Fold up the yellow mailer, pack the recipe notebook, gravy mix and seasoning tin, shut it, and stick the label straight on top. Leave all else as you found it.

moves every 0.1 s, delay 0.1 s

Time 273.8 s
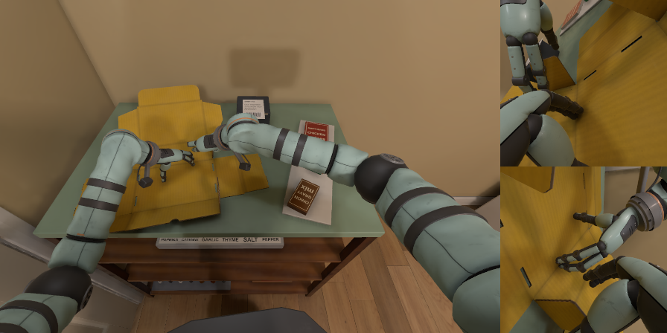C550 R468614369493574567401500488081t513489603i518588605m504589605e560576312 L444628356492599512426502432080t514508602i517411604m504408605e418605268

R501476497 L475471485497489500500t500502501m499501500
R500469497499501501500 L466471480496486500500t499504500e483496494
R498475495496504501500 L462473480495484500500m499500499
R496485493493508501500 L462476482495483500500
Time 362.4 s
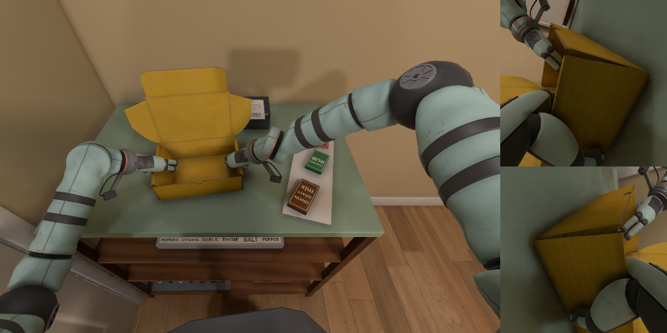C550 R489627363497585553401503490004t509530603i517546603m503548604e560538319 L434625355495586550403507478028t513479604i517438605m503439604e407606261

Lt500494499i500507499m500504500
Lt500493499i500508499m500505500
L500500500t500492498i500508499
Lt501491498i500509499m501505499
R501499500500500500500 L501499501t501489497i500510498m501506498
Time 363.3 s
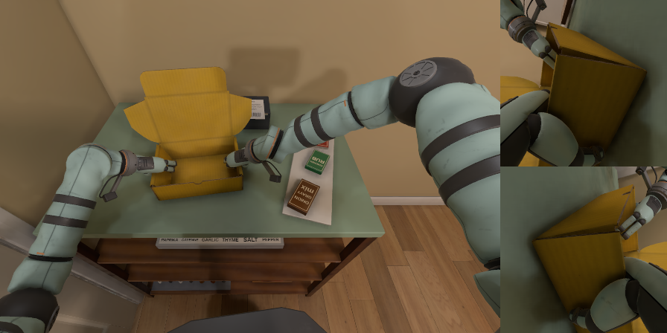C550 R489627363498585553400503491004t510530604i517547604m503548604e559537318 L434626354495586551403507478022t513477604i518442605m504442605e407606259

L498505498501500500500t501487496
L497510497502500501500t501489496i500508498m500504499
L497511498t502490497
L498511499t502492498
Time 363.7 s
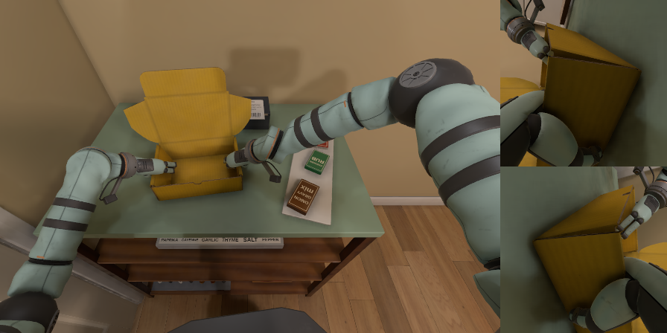C550 R489627363498585553400503491004t510531604i517547604m503549604e559537318 L434627354494584554403508478022t512475603i517440605m503441605e407607258

L498511499
hold
Lt503492498i500509498
hold
L497509499t503489497i500511498m500506499
L497506499t504478492i500518495m500510497
L497503499500500500500t505475490i500520494m501511497
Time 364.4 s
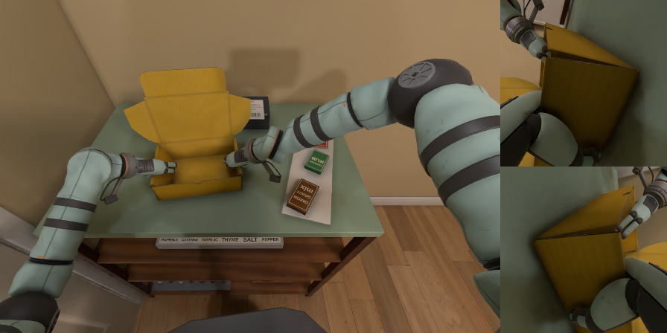C550 R489627363498585553400503491004t510531604i517547604m503549604e559537319 L434627354494585553403508478023t511476603i517440605m503441605e407607259

L497500499501500498500t505475490i500521494
Rt504516494m501495498 L496497499502500495500t505474489i500521493m501512496
L496496499502500494500t504473488i500521493
L497495499502500494500i499521493m500512496
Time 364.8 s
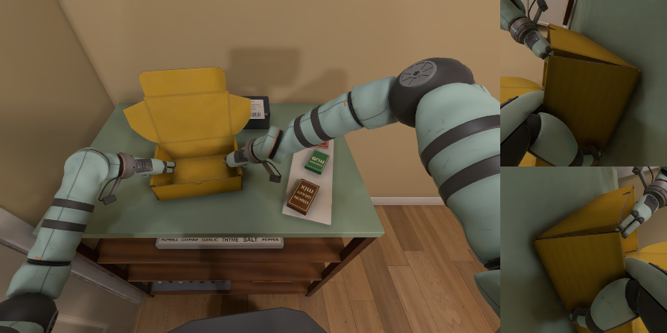C550 R489627362498585553400503491004t510531604i517547604m503549604e559537318 L434626354498584553403511478020t512475603i518441605m504442605e406607257

L498494499502500495500t504470486i498524492m500515495
R502501500 Lt505468485i498523491
L500495499t505466483i500522491m500513495
L500496499501501499500
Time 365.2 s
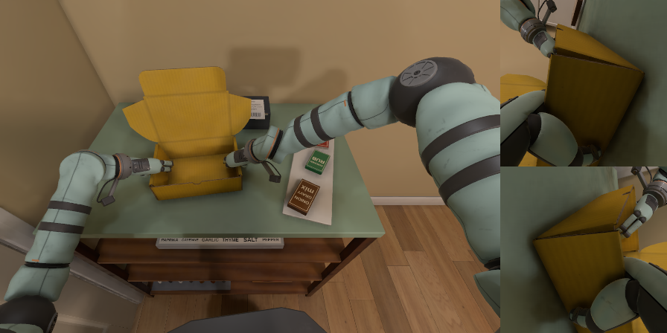C550 R489627362498585553400503491004t510531604i517548604m504549604e559537318 L433625354501584554404516477015t512474603i515447604m504446605e407608257

Lt505465482i499518492
hold
hold
hold
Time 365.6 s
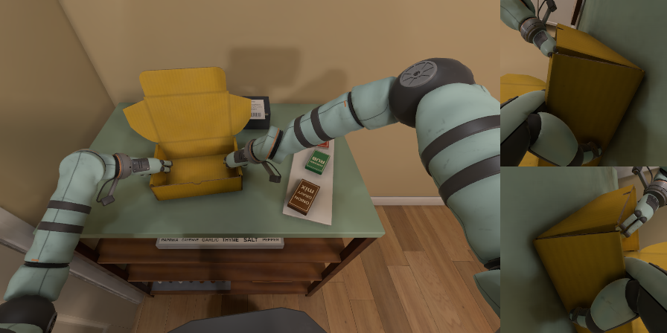C550 R489627362498585553401503491004t510531604i517547604m504549604e560537318 L433625354501584554404516477011t512473604i515450604m504449604e407608257

hold
L501501499501501502500t504470484i503514494m500507497
L502504499500501506500t503476489i503510497m500505498
L502506499500501506500t502480492i502507498m500504499
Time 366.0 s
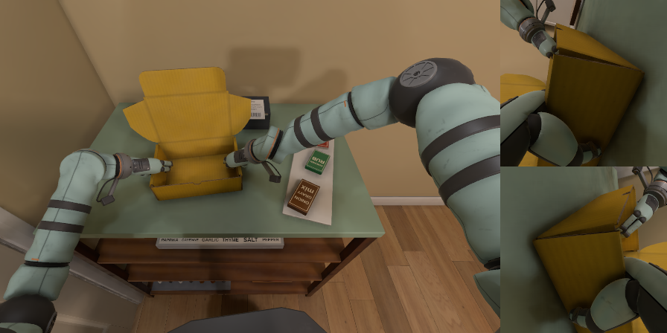C550 R489627362498585553400503491004t510531604i517547604m504549604e560537318 L433626354499585553404514477011t512473604i515450604m504449604e406607257

L502509499501501504500t501483493i500505498m500503499
L502511500501501503500t502486495i499507498
L502512500t502488496i499506498
L501512500t502488496m500503499
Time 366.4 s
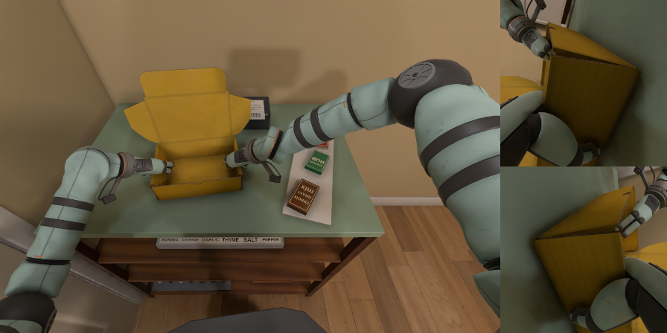C550 R489627363498585553400503491004t510531604i517547604m504549604e559538319 L433626355494585552403508477012t512473604i518449604m504448604e406607259

Lt502489496i500505498m500502499
Lt502489497i500504499
Lt502490497
Lt503486496i500506498m500503499
L500508500t504475490i500513495m500507498
L500504500502500500500t506467483i500519491m500510496
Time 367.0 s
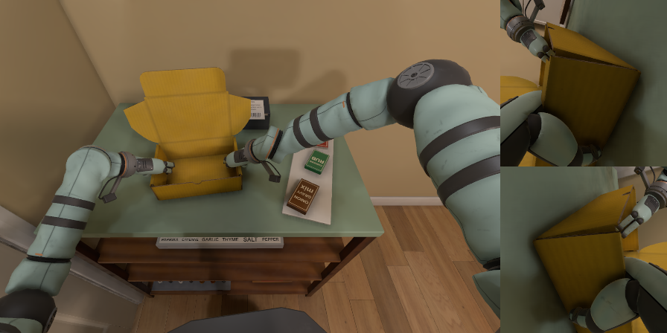C550 R489627363498585553400503491004t510531604i517547604m504549604e559538319 L433627355494586551403507477012t511474604i517449604m503448604e406606260

L500501500503500497500
L500498500504500495500t506466482i500520491m501511495
L500497500504500493500
L500496500505501493500
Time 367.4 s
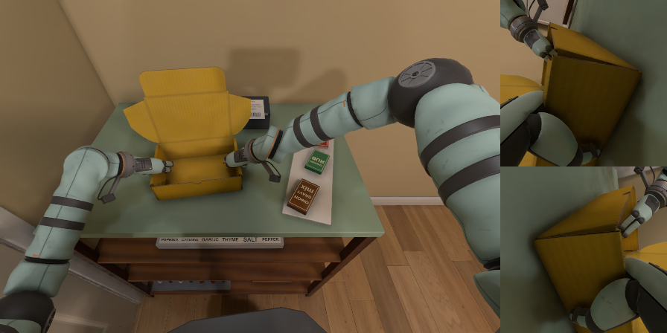C550 R489627363498585553400503491004t510531604i517547604m504549604e559537318 L433626354496586552403510477009t511473604i516452603m503450604e406606258

L500495499504501495500t505465481i498515492m500508496
hold
hold
L501496498
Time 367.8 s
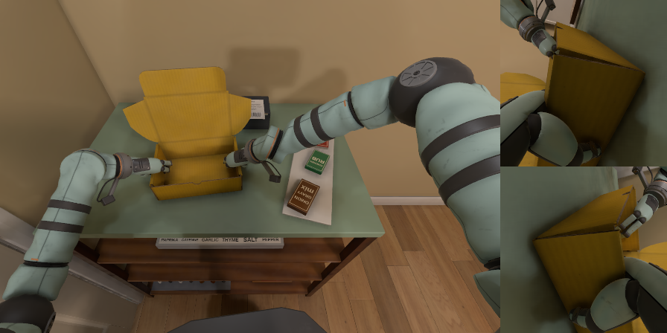C550 R489627362498585553400503491004t510531604i517547604m504548604e559537318 L433625354500584553404515476006t512472604i517454603m503452603e406607257

hold
hold
L501501499501502501500t505469483i501512494m501506497
L502504500501502505500t504475489i501508497m501504499e505501503
L502507499501502505500t503479491i500505498m501503499
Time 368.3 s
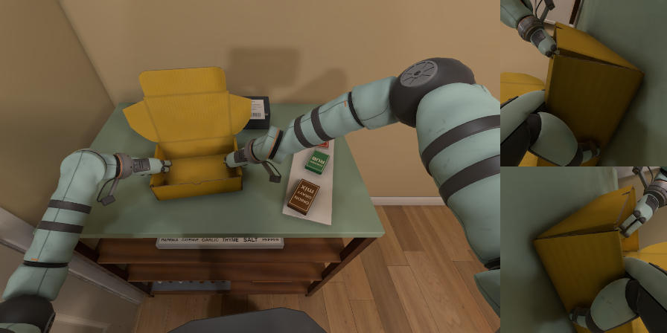C550 R489627362498585553400503491004t510531604i517547604m504548604e560537318 L433626354498585553404513476006t512472604i517454603m503452603e406607257

L502509499501502503500t501482493i499504498m500502499
L502511499501502502500t502485495
L502512499t502487495i500504498m500502499
Rt503515494m500494498 L501512500t502487496i500503499m500501500
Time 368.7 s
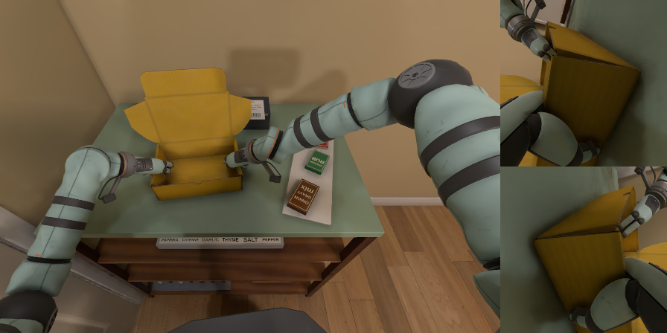C550 R489627363498585553400503491004t510531604i517547604m504549604e559538319 L433626354494585552403507477007t512472604i517453603m504452604e406607259

L501512500t502488496i500502500
hold
Lt503489497
L500511500t503486495i500504498m500502499
L500508500t505475489i499511495m500506497
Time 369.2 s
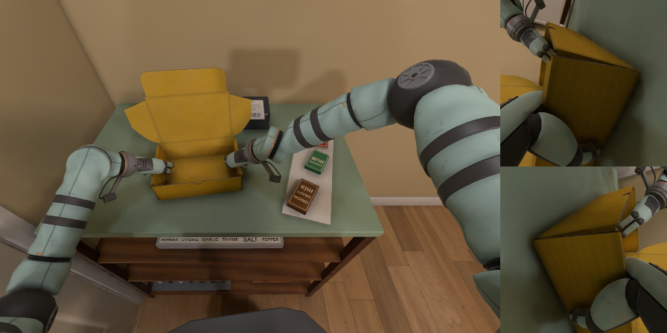C550 R489627363498585553400503491004t510530604i517547604m503548605e559538319 L433627355494586551403507477008t511473604i517453603m504452604e406606260

L500505500t506467482i499516491m500508495
L500502500504500497500t506467482
L499498500505500494500t506466482i499518491m501510496
L499497500505501493500
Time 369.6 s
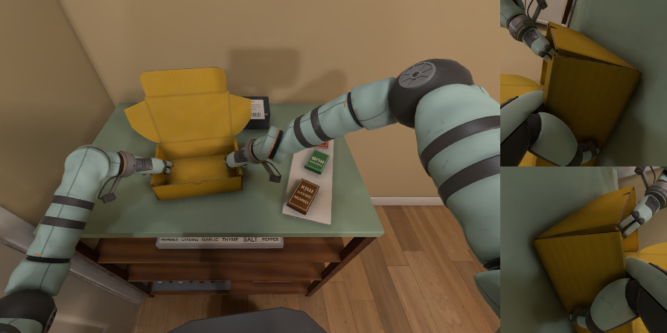C550 R489627363498585553401503490004t510530604i517547604m503548604e559537319 L433626354496586551403509477005t511472603i518455603m503453603e406606259

L499497499505501493500t506466481i498514493m501508497
L500496499504501495500
L500496499
L500496499
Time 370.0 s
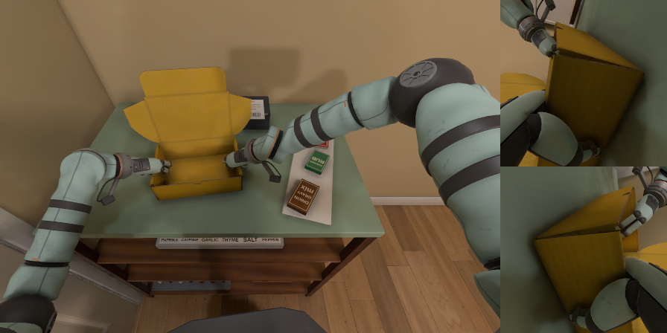C550 R489627362498585553401503490004t510530604i517547604m503548604e559537318 L433625354500585553404515476004t512472604i519456603m504454604e406607257

hold
hold
L501500498501502500500t504471486i498510495m500506497
L500504498501502503500t503476490i498507497m499504498
L500507499501502505500t503479492i498505498m499503498
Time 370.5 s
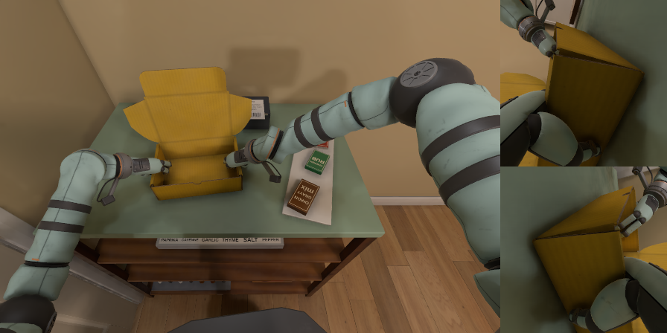C550 R489627362498585553401503490004t510530604i517547604m503548604e560537318 L433626354499585553404514476004t512472604i519456603m504454604e406607257

L501509499500502505500t502482493i498504498m500503498
L501512499t503484494i499504498m500503498
L501514499t503486495i499504498m500502499
L501514499502501500500t503488496i500503499
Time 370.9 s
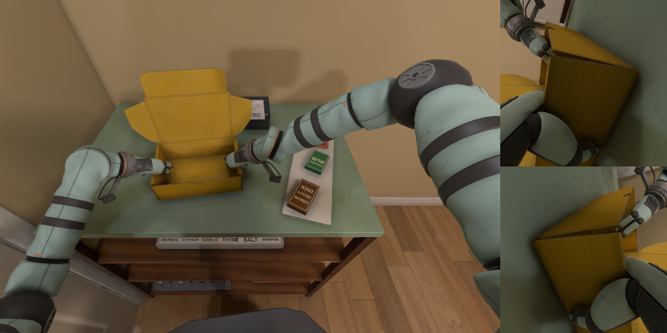C550 R489627363498585553400503491004t510530604i517547604m503548605e559538319 L433627354494586551403507477004t511471603i518454604m504453604e406606259

L500515500
Lt504489497m500501500
Li500502499
hold
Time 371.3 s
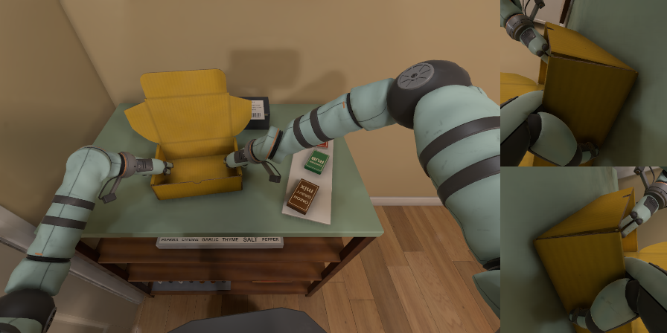C550 R489627363498585553400503491004t510530604i517547604m503548605e559538319 L433627355494586550403507477005t510471604i518454604m503452604e406606260

L500514500t504489497
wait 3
Re507506500 Lt504490497
Re510509500
Re511511500
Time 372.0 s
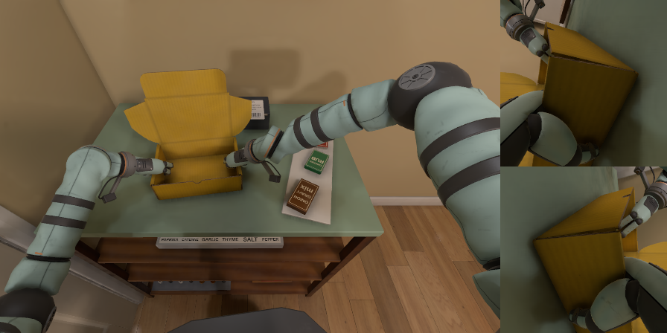C550 R489627363498585553400503491004t510530604i517547604m503548605e559538319 L433627355494586550403507477005t510471604i518454603m503452604e406606260

Re511512500
Re514515499
Re517519498
Re518524497
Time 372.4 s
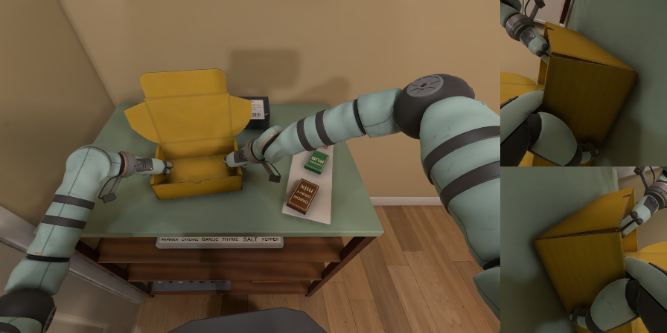C550 R489627363498585553400503491004t510530604i517547604m503548605e563543319 L433627355494586550403507477005t510471604i518454603m503452604e405606260

Re521530495
Re521538493
R500501501e520544490
Re516549486
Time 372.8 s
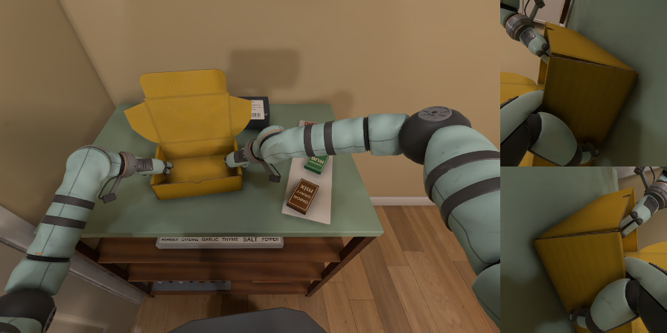C550 R489627363498585553400503491004t510530604i517547604m503548605e571555318 L433627355494586550403507477005t510471604i518454603m503452604e405606260

Re511550483 L500514500
R501501501e505534487
hold
Rt503516494m500494496
